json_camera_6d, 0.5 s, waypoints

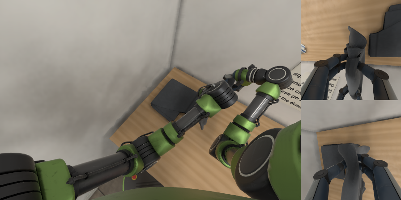R 417 -82 771, -9 21 97, 78 63 -6, 5, tips 0 -9 142, 12 13 145, -12 13 146. L 291 32 706, 41 41 82, -56 -60 58, 6, tips 0 10 142, 12 -12 145, -12 -13 145. Base. Head -5 60. Camera 1705, 0 -50 -87
{"right": {"position": [0.417, -0.082, 0.771], "rotation": [0.624, -0.751, 0.215, 0.776, 0.627, -0.063], "gripper": 0.005, "thumb": [0.000, -0.009, 0.142], "index": [0.012, 0.013, 0.145], "middle": [-0.012, 0.013, 0.146]}, "left": {"position": [0.291, 0.032, 0.706], "rotation": [-0.724, 0.689, 0.014, -0.558, -0.598, 0.576], "gripper": 0.006, "thumb": [0.000, 0.010, 0.142], "index": [0.012, -0.012, 0.145], "middle": [-0.012, -0.013, 0.145]}, "base": [0.000, 0.000, 0.000], "head": [-0.086, 1.047]}

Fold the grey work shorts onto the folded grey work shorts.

{"right": {"position": [0.370, -0.102, 0.798], "rotation": [0.527, -0.821, 0.220, 0.845, 0.534, -0.031], "gripper": 0.000, "thumb": [0.000, 0.007, 0.134], "index": [0.012, -0.003, 0.139], "middle": [-0.012, -0.003, 0.139]}, "left": {"position": [0.263, 0.027, 0.724], "rotation": [-0.642, 0.765, -0.045, -0.631, -0.495, 0.597], "gripper": 0.000, "thumb": [0.000, -0.006, 0.134], "index": [0.012, 0.003, 0.139], "middle": [-0.012, 0.003, 0.138]}, "base": [0.000, 0.000, 0.000], "head": [-0.084, 1.047]}
